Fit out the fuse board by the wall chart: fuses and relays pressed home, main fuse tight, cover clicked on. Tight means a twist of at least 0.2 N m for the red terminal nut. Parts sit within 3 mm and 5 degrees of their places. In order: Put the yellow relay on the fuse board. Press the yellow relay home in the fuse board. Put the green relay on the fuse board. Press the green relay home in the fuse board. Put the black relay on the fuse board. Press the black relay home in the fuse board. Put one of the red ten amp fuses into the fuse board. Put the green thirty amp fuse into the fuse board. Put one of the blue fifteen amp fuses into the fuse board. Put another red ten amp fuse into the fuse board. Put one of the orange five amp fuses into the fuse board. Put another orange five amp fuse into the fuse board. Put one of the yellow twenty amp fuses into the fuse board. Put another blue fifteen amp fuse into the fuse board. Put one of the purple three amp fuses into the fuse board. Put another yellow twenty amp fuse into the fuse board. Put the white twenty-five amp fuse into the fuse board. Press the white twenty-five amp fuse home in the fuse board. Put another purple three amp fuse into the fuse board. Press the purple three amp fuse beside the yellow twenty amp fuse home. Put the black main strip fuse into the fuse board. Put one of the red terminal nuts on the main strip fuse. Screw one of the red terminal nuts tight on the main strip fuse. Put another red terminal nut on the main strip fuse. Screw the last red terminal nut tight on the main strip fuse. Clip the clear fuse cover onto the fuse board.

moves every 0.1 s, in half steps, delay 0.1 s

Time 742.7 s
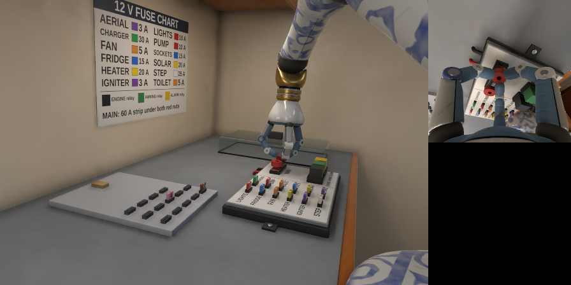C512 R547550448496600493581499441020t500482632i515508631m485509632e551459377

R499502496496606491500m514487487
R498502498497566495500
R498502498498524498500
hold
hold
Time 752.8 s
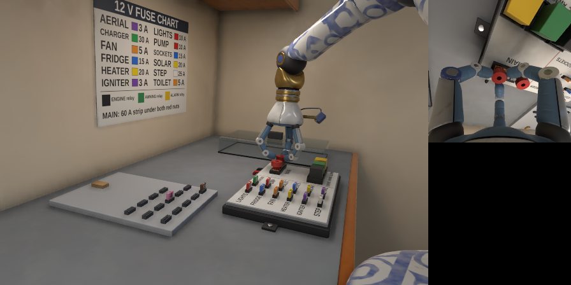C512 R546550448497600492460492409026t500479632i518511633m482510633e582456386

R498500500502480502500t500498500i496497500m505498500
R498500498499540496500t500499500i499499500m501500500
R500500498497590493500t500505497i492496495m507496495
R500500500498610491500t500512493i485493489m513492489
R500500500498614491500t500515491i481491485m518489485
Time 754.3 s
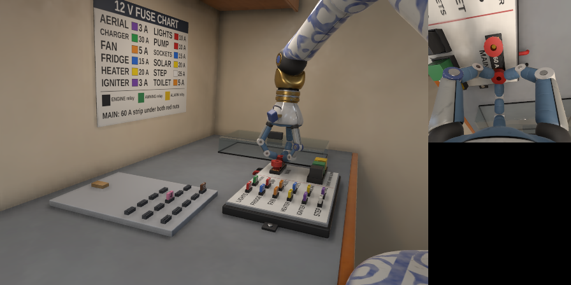C512 R546550448497600493463505593020t500481633i514509631m484508632e568454381

R503500497495614493500
R501500496494612491500
R501500496494612491500
R501500496496614491500t500513490i485489489
R501498496496614491500
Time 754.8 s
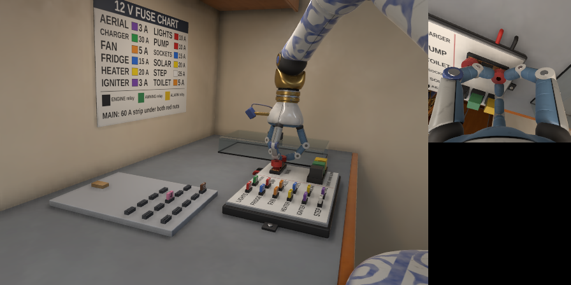C512 R546551449497600493563508577020t500481633i514509631m484508632e561456380

R501498496495612493500
R499500496495612493500
R499500496495614493500
R498500498496614491500
R498500498496614491500
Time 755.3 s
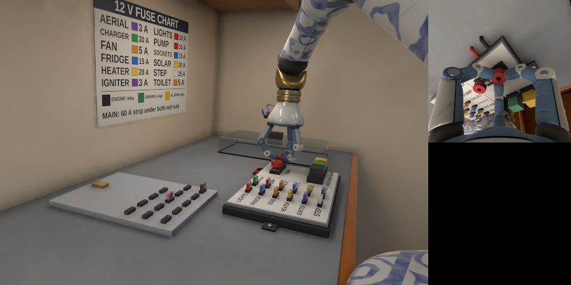C512 R547551448496600493598502483020t500481633i515509631m484508632e554457378

R498500498495612493500
R498500498495612493500
R498500498496614491500
R498500500496606491500
R498500500497566495500
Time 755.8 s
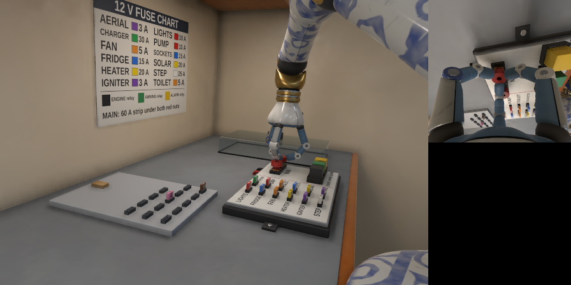C512 R546551448497600493534494406020t500481632i515509632m484508632e547461376

R500500500498524500500
hold
hold
R500500500500500500500t500507495i492494494m509494494
R500498500500494500500t500500501i499500500m501500500
R500498500502456502500t500499500i501500500m499500500
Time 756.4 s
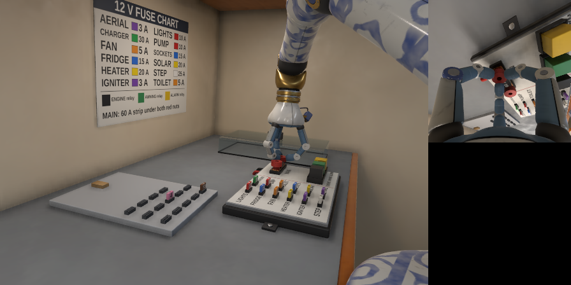C512 R546551448496600493515493401020t500481632i515509632m484509632e545462376

R500496500503412507500t500498500i502501500m499501500
R500496500502390509500t500498499m499501499
R500498500502386509500t500497499i502501499m498502499
R498500500502388509500t500496500i503501500m497502500
R500500500504388509500t500498500
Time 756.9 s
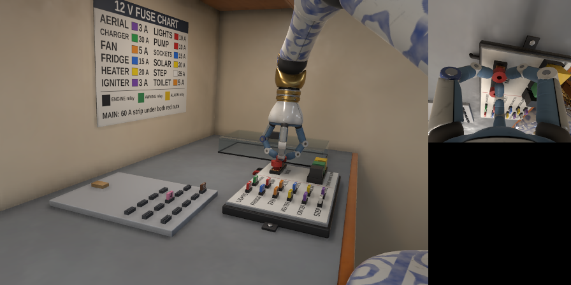C512 R546550448496600492578498438025t500478632i517511632m482510632e550459377

R500498500504386509500i502501500
R500498500504386509500
R500500500502388509500
R500500500502388509500i501500500
R500500500504388509500
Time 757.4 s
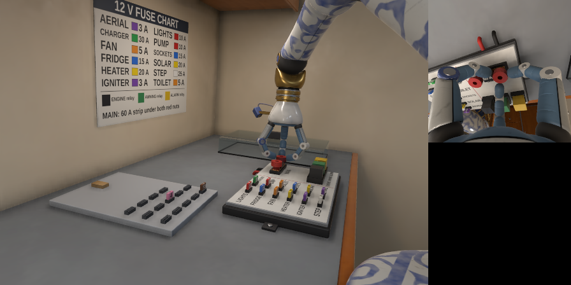C512 R546550448496600492593506537031t500476632i520512632m480511632e557456379

R500500500504388509500
R500498500502388509500
R500498500502386509500
R500500500504386509500m499501500
R500500500504388509500
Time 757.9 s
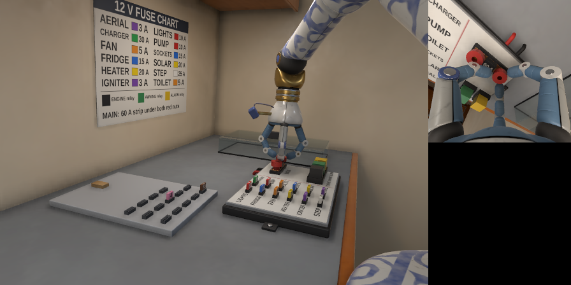C512 R546550448497600492513508599031t500476632i521512632m480511632e564455380

R500500500502388509500
R500500500503388507500
R500500500504388509500
R500500500504386509500
R502500500502386509500
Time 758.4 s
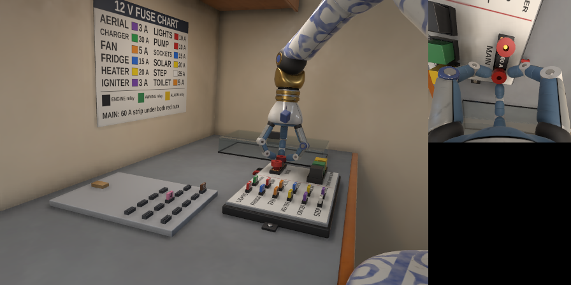C512 R546550448496600492420502560032t500476632i521512632m479512632e571454382

R500500498503388507500
R500500498504388509500
R500502500504388509500
R500502500502388509500
R500502500503388507500t500503500i498499500m502499500
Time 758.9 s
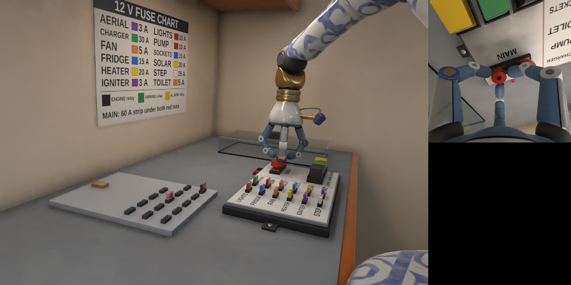C512 R546550448496600492408494460032t500476632i521512632m479512632e578455384

R500500500504386509500t500505500i496498500m504498500
R500500500504394509500
R500500500503432505500t500503500i496498500m504498500
R498500500500474502500t500497500i496498500m504497500
R498500500500494500500i501500500m504497500
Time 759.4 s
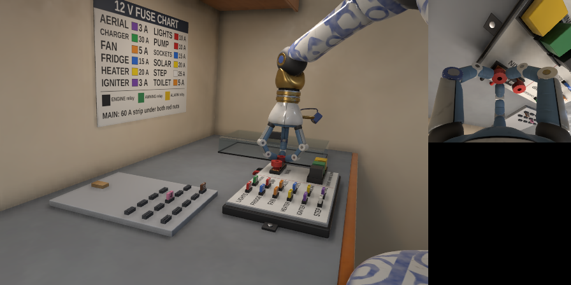C512 R546550448497600492476492403024t500480632i517510632m483510632e584457386

Rt500501499i497498498m502498498
Rt500509496i489494493m509495493
Rt500514493i482490487m515491487
R500498500500508500500m515492489
R500498500498546498500t500508495i487492491m511493492
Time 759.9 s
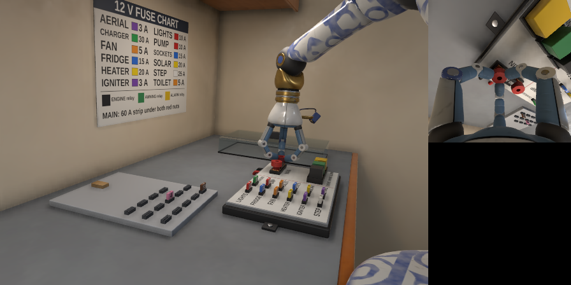C512 R546551448497600492479492403020t500481631i516509632m485508631e584457387

R500498500497586493500
R500498500495604493500t500509495m512493492
R500500500495608493500t500511494i484491489m514493490
R502500498496610491500t500512493i483490487m516492489
R500500498496610491500t500513492i482490486m516491488
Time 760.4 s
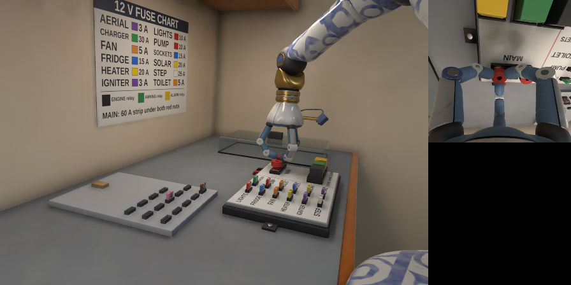C512 R546551448496600492419492441020t500481632i516509632m485508631e579456385

R500500498496608491500
R500500498496608491500t500513491
R500500498496610491500
R501500496495610493500
R501500496495608493500
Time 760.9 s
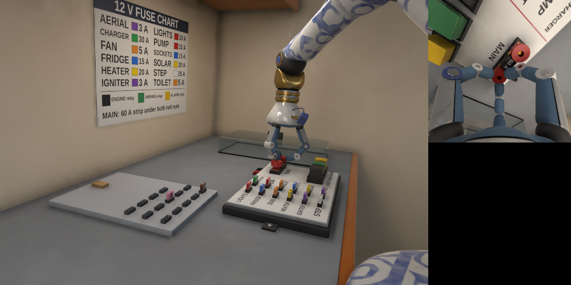C512 R546551449497600493408500538020t500481632i516508632m485508631e572455383

R501500496496608491500
R501500496496608491500
R499500496496608491500
R499500496495608493500
R498500498495610493500
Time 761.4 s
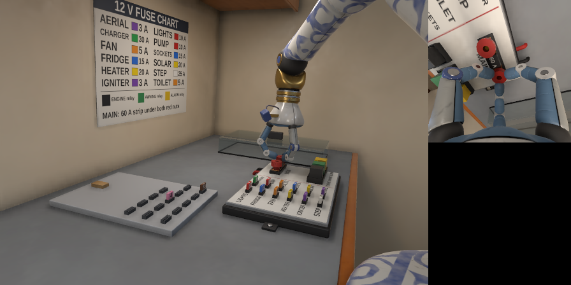C512 R546551449497600493484506598020t500481632i515509632m485508631e566455381

R498502498495610493500
R498502498496610491500
R498502498496608491500
R498502498495606493500
R498502498495594493500i479494486m515485486
